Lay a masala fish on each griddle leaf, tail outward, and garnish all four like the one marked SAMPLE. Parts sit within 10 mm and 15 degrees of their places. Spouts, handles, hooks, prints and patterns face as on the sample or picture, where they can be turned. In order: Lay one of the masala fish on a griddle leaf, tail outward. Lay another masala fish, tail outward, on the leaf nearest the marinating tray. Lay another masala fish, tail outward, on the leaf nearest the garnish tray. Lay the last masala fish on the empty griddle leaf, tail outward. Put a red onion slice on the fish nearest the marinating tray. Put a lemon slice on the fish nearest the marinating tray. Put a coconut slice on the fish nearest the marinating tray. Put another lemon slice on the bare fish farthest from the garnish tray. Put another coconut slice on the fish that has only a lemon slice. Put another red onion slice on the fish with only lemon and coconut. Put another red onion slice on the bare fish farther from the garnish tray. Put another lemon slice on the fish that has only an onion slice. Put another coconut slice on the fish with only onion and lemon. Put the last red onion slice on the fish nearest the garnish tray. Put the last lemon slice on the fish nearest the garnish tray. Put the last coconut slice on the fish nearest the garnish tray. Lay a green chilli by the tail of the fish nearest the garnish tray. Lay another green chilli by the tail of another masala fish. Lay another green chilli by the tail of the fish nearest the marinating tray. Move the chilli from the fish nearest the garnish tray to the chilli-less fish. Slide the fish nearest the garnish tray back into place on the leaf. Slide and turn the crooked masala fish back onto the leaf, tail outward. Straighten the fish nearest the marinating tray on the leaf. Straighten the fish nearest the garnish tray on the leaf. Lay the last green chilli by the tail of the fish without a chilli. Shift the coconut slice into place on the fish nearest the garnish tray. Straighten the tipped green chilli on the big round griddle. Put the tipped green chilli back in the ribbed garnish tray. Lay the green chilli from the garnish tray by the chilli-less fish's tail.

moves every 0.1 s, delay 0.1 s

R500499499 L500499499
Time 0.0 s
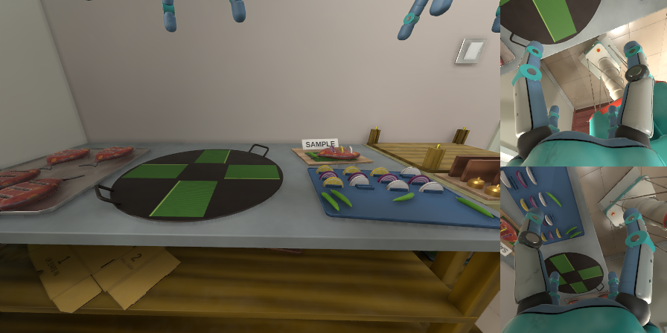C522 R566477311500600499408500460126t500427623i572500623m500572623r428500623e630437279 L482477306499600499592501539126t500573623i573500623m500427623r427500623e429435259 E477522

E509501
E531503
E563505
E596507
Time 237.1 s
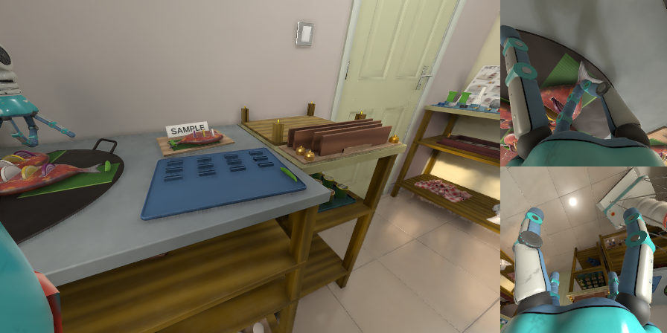C527 R610475205500600499423500564126t500427623i572500623m500572623r428500623e617449139 L347545372501600500464500593000t500503623i592500612m500493623r406500611e379486308 E540527

Li499500501r503500502
Lr504500503
Lr504500503
Lt500497498r504500503
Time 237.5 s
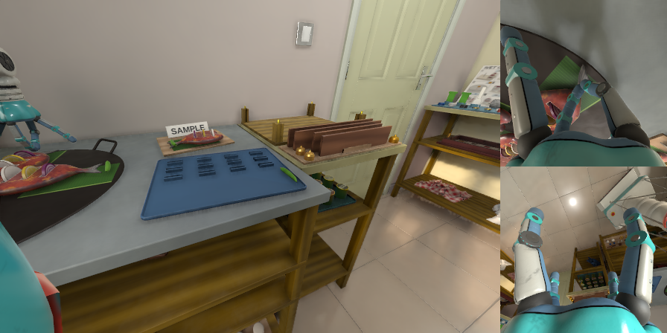C527 R610475205500600499423500564126t500427623i572500623m500572623r428500623e617449139 L347546372500600500462500593000t500503623i591500613m500493623r410500614e379487307 E540527

L500492500t500499498m500504498r501500501
L500482500t500505499i502500498m500498499r496500497
L508476498500505500500t500511500i503500497m500492500r492500494e491493490
L520474494500513500500t500512500m500491500r492500494e485497478
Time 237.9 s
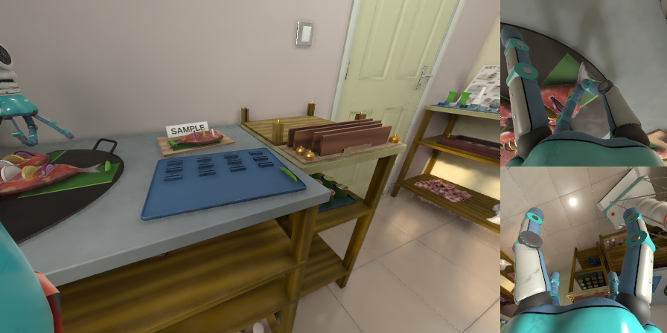C527 R610475205500600499423500564126t500427623i572500623m500572623r428500623e617449139 L348540372500600500465500594002t500507622i591500613m500492622r409500613e377484305 E540527

L533480488500521500500m500492501e481500471
L545490484500527500500t500504501i504500497m500496501
L553497482500531500500t500501500r499500499
L557498481500533499500
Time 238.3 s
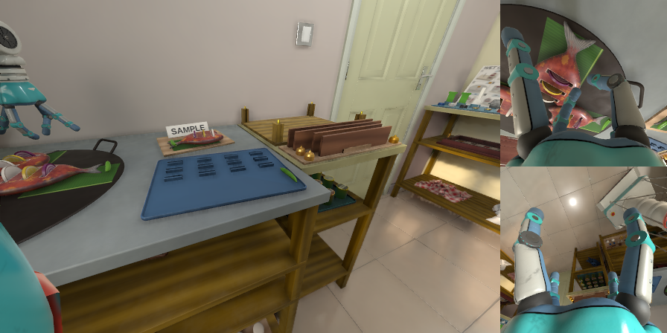C527 R610475205500600499423500564126t500427623i572500623m500572623r428500623e617449139 L367535365499600500503500600018t500516623i592500612m500485623r405500610e369485293 E540527

L559499481500534499500i503500497
L559499481500534500500i503500497r498500498
L560499481500534500500
L559500480499534499500
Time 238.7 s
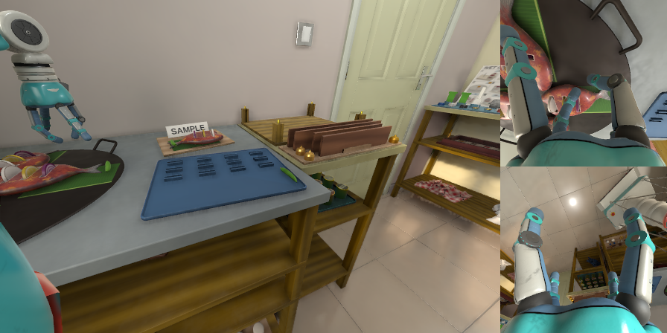C527 R610475205500600499423500564126t500427623i572500623m500572623r428500623e617449139 L389534358499600501547500588018t500516623i593500611m500484623r405500610e368486289 E540527

L554503482499533499500
L544509486500528499500
L530514491500521499500
L513515496500514500500
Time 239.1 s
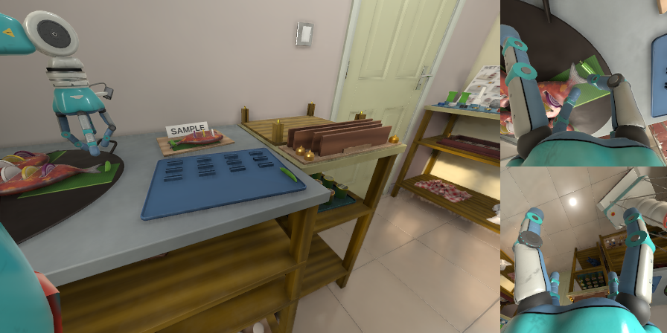C527 R610475205500600499423500564126t500427623i572500623m500572623r428500623e617449139 L412539350500600500583500556018t500516623i593500611m500484623r405500610e369486292 E540527

L503511499500508500500
hold
hold
hold
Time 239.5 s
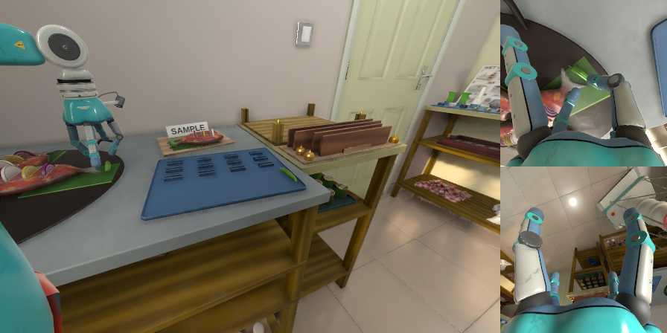C527 R610475205500600499423500564126t500427623i572500623m500572623r428500623e617449139 L413542350500600500587500550018t500516623i593500611m500484623r405500610e369486292 E540527

L499500500
L499503500
L500504499e500506498
L500504499
L500505500
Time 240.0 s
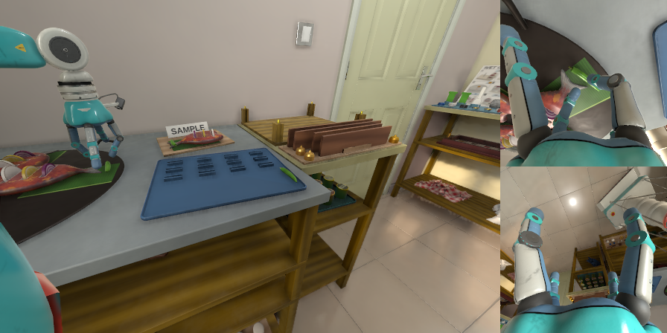C527 R610475205500600499423500564126t500427623i572500623m500572623r428500623e617449139 L413543350500600500587500550018t500516623i593500611m500484623r405500610e369488292 E540527

L499505500
L499504499
L500504500
L500505500
